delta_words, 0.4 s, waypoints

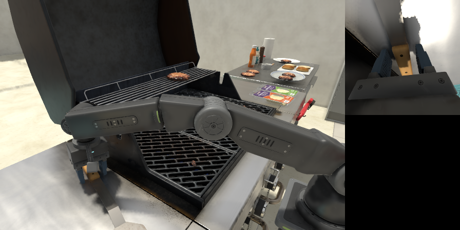R -223 421 490, 0 100 1, -81 0 -59, 51. Camera 441, 1 43 90, 100 -2 0

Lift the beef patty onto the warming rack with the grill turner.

R right 1 up 7 near 1 tipaway 0 open 4
